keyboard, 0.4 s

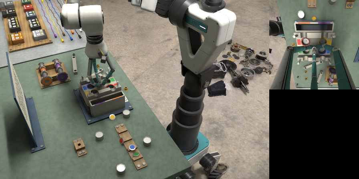R -141 676 780, 0 100 0, -100 0 8, 10, tips 0 -11 199, 11 6 199, -10 6 199. Camera 777, 0 68 74, 100 0 0

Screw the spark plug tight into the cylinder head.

> e51 z6 thumb 0 5 -1 index -5 -3 -3 middle 5 -3 -3
